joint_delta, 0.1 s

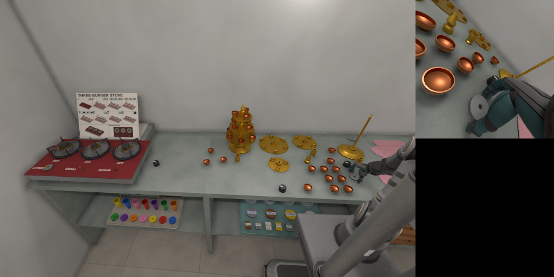R joints 42 18 3 126 77 22 -109, 416 -193 872, 0 0 -100, 100 -1 0, 61, tips 12 2 105, 18 76 105, 4 76 105. Torso joints 533. Base. Camera -297 519 1678, 78 8 -61, 7 -100 -4

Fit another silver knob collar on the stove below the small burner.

R500501501500503499497501t500500500i500500500m500500500
